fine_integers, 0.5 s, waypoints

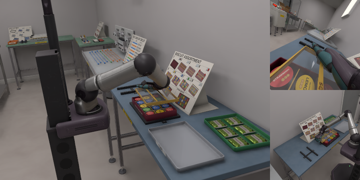R 439 221 870, -22 37 -90, 4 93 37, 0, tips 64 97 78, 23 48 61, 5 46 57, -12 43 52, -30 47 55. Base. Camera -31 -1223 1460, 25 91 -34, 95 -29 -7
43868,22118,87047,65,-28671,-5574,0,6436,9683,7826,2269,4752,6054,489,4626,5737,-1228,4331,5208,-2963,4688,5523,0,0,0

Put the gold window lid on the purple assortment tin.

39689,21206,87012,1060,-28600,-5399,0,6472,9574,7960,2284,4879,5792,491,4768,5518,-1235,4504,5055,-2965,4706,5472,-2,-23,0
